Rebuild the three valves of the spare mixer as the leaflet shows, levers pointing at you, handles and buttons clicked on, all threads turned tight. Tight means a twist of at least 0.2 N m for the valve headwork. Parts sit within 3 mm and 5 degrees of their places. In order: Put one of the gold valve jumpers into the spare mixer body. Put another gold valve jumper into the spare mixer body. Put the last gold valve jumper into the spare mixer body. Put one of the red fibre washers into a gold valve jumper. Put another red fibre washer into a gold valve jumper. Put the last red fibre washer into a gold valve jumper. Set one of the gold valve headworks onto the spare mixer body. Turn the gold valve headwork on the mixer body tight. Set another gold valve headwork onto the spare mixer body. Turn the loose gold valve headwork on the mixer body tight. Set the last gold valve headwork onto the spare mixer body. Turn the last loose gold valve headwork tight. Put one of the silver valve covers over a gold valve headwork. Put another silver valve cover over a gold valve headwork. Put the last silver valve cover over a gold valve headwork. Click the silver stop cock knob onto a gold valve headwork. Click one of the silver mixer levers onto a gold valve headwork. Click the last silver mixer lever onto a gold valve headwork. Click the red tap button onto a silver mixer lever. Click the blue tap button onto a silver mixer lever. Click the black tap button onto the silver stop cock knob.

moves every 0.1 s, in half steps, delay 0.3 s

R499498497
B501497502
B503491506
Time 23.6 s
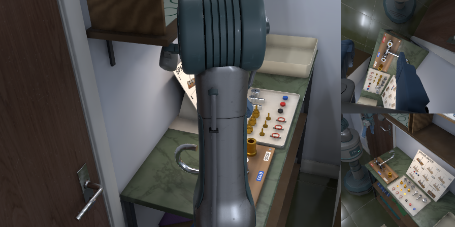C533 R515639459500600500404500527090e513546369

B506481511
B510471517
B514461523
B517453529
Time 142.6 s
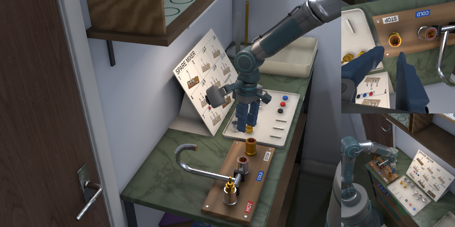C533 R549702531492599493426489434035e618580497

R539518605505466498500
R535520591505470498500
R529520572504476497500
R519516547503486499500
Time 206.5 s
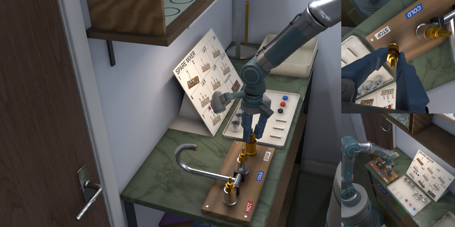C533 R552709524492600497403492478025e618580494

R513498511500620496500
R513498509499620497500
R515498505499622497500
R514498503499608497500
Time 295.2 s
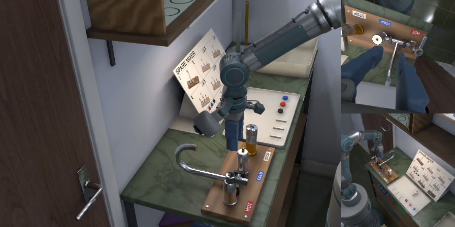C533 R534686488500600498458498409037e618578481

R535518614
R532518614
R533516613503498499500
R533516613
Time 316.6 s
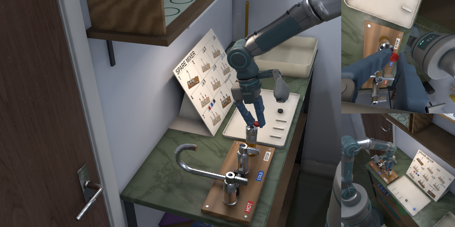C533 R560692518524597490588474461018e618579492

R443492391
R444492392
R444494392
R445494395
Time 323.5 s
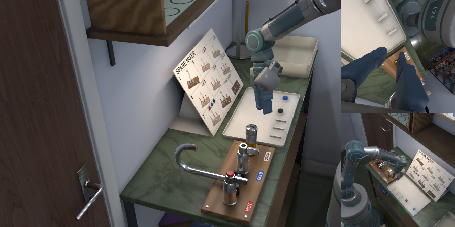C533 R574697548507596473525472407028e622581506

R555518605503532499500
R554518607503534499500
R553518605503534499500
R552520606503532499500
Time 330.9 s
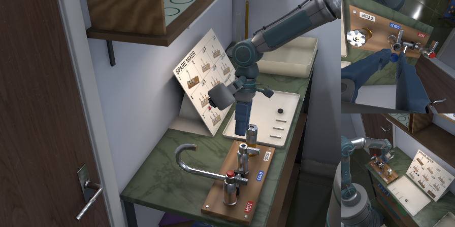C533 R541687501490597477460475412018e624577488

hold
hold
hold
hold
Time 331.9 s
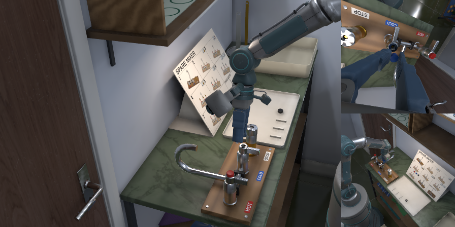C533 R540690499490597476460474412018e622578488

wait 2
R512502495
R520508492497500501500
R522512491496500500500
R519512494
R511512496498500499500
R505514498
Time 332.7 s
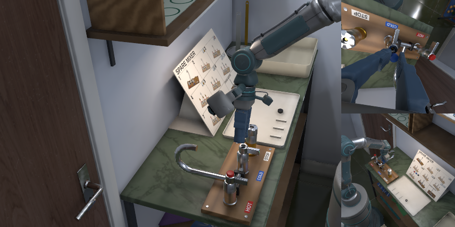C533 R542691499490596476460474412018e623577488

R503516499
R503516499
R503516499
R503514499
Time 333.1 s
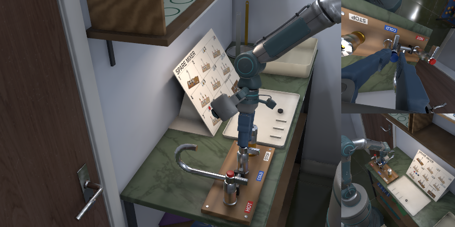C533 R544694498490596474460472412018e622577488

R503516499
hold
hold
R503508499
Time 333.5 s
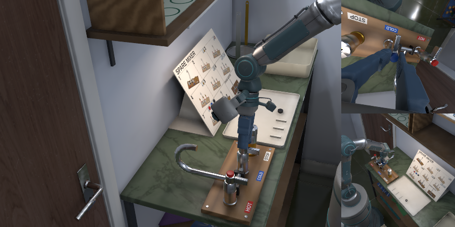C533 R544696498489596474460472412018e621578488

R503500499
R503496499
R503494499
hold
hold
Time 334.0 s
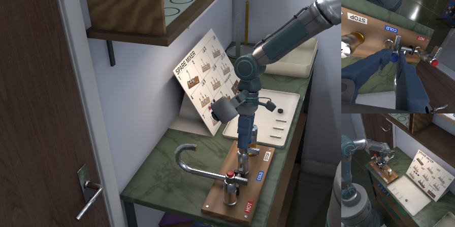C533 R544696498490596474460472413018e621578488

R503494499500500500510
hold
hold
hold
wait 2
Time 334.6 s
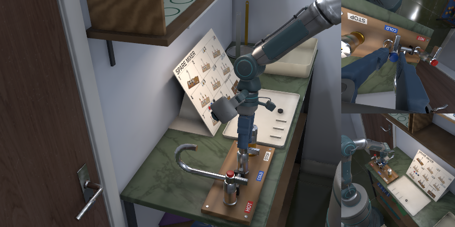C533 R544696498490596474460472413028e621578488

R503488499
R503476499
R511462514
R523460534
R539474564
R551496586
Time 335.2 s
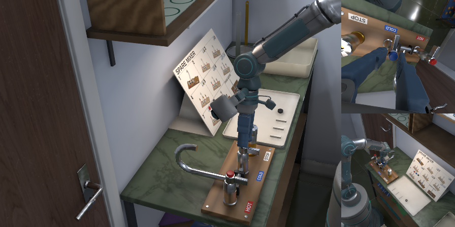C533 R544694498490596474460472413028e623577488

R558516598500500500500
R559522601
R562526600503500499500
R562526600
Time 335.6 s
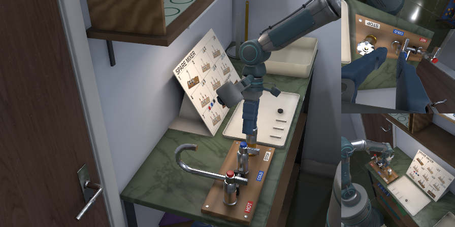C533 R550689509490596474460472413028e627576490

R560526599
R559524601
R559524601503500499500
R561526602
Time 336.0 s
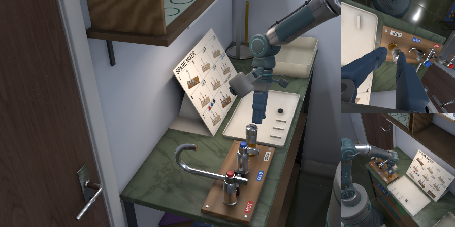C533 R561694529489596474460472413028e628577497

R559526601504500500500
R559526601
R559526601
R559526601
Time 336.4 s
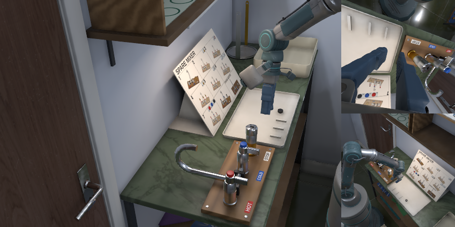C533 R573699549489596474460472413028e627580507

R557530600
R554534594
R543544575
R531550554
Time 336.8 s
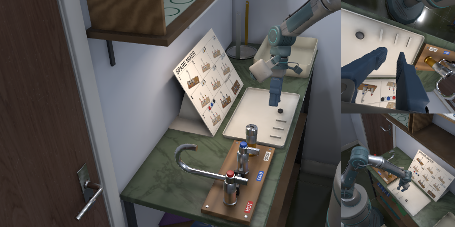C533 R584705570489596475460472412028e628585520

R517544529
R507530513
R502514501504500500500
R501504498
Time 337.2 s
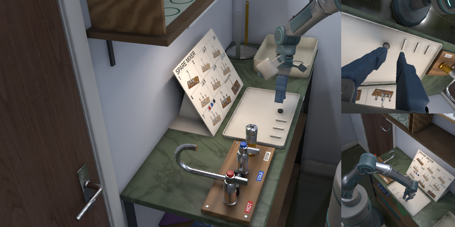C533 R593713586489596475460473412028e628592533

hold
hold
hold
hold
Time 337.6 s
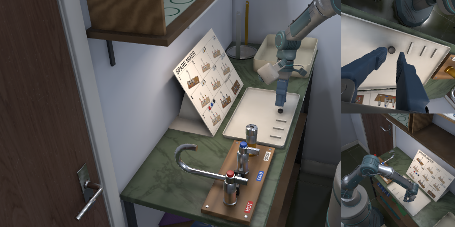C533 R594717587489597476460474412028e628594535

hold
R497498496
hold
hold
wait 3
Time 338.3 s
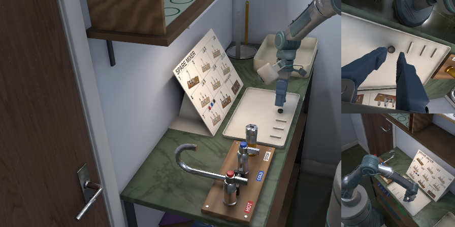C533 R594717587489597477460474412028e628594535

hold
R502506496
R505514494
R508522493
R507524495
R504524497
R501520498
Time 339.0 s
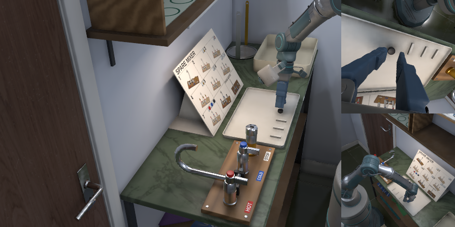C533 R594719587489597477460474412028e628594536

R501518498
R502516501
hold
hold
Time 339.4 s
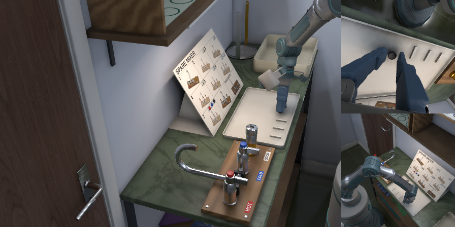C533 R595724587489597476460474412028e627596538

hold
hold
R499498497500500500472
hold
hold
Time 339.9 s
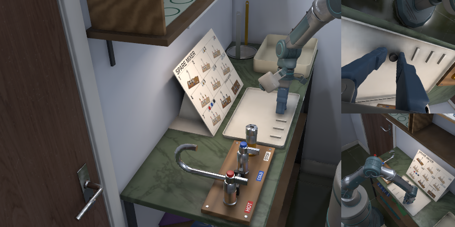C533 R595726587489597477460474412028e627597539

hold
hold
hold
R500490496
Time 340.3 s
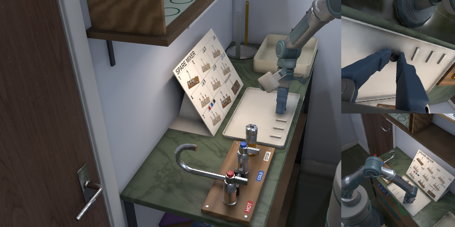C533 R595726587489597477460474412019e627597539

R496480491
R485466477
R473460460
R458454437
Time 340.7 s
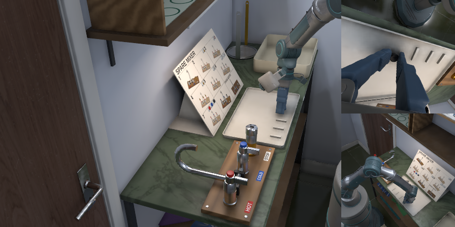C533 R595726587489597477460474412018e627597539

R446452424
R442450415
R440452414498500499500
R441452412
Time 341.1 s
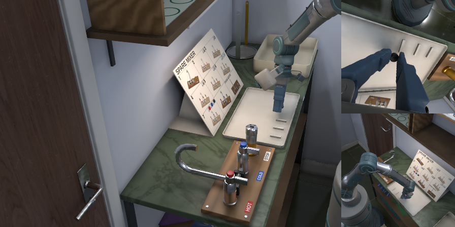C533 R589718578489597477460475412018e626592531

R439452412
R441452412
R441452412
R440452414
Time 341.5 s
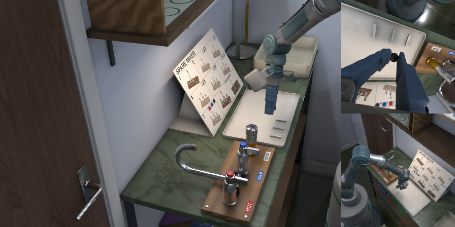C533 R577709561490597477460475412018e624585518

R438452413
R440452414
R444454416
R450462426
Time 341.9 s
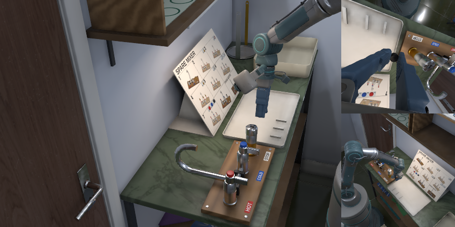C533 R565700544490597477460475412018e624581506

R459472439
R471484459
R484494474
R493498487
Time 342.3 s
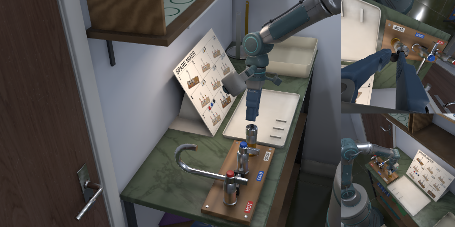C533 R554692528490597477460475412018e625578497

hold
hold
hold
hold
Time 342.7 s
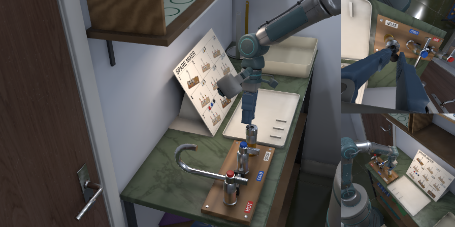C533 R550691523490597476460474412018e624578495

R504498500
R506498501
hold
hold
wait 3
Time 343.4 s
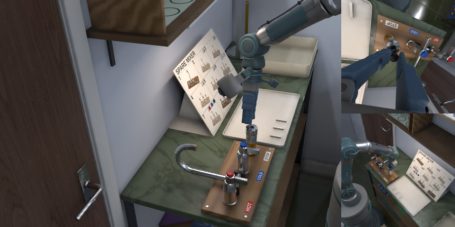C533 R551691524490597476460474412018e624578495

hold
R511502496497500501500
R517506493
R520508492496500500500
R517510493
R511514496
R505514498
R503514499
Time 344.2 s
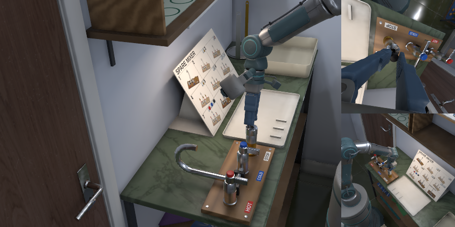C533 R553692523489596475460473412018e625578495

R503516499499500502500
R503516499
R503514499
R503516499
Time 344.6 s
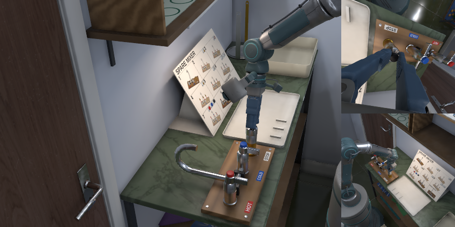C533 R554695522490596474460472413018e624578496

hold
hold
R501506498
R501498498
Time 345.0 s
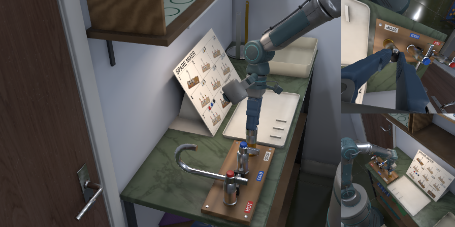C533 R554696522489596474461472412018e624578496

R501496498
R501492498
hold
hold
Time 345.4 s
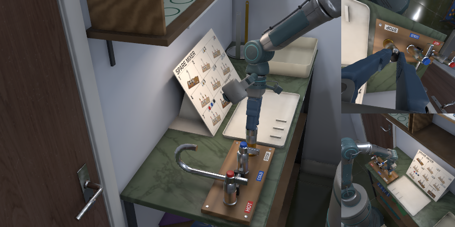C533 R554696522489596474461472413018e624578496

R501492498500500500510
hold
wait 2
R504500500
hold
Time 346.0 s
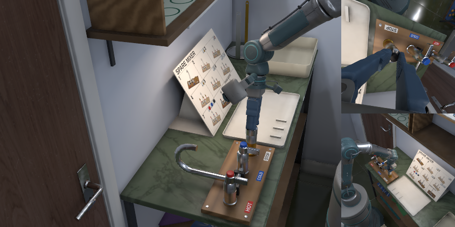C533 R554696522490596474460472413018e624578496

hold
hold
R501490498
R502478496
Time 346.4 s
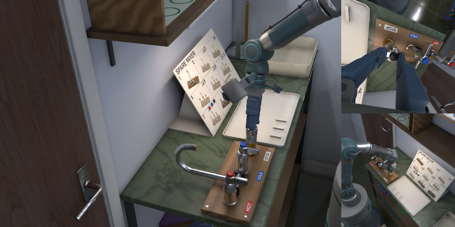C533 R554696522490596474460472413028e624578496

R502454496
R508434497504500500500
R523418494513500496500
R539412488523500489500
R550420485530500488500
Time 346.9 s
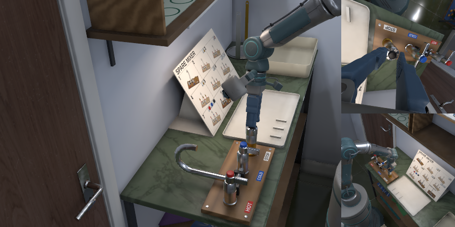C533 R554692522490596474460472413028e626577494

R549438487531500487500
R540460491523498489500
R525476495515498492500
R514490498
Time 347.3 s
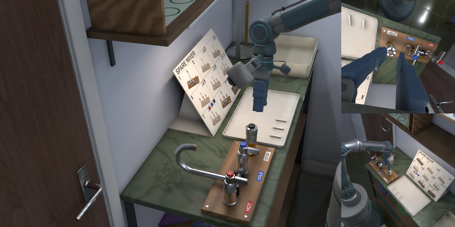C533 R560675520494599487459486410028e639574484

R505494498503500499500
hold
hold
hold
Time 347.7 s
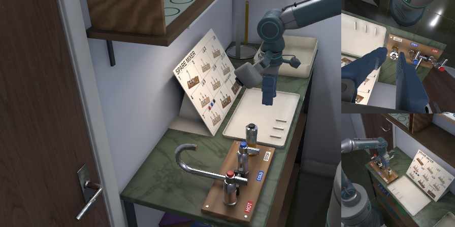C533 R566670519500600500459500409028e646573480

hold
hold
hold
hold
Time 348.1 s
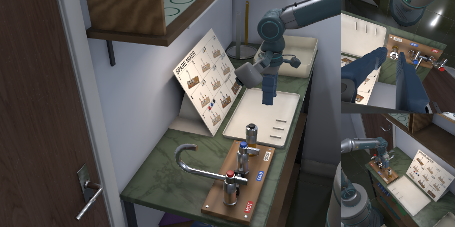C533 R566670519500600500459500409028e646573480

hold
hold
hold
hold
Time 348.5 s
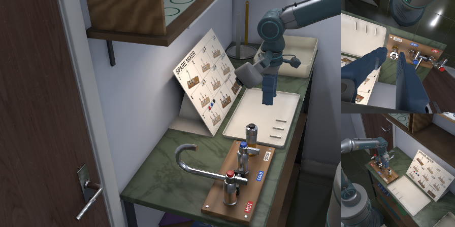C533 R566670519500600500459500409028e646573480

done
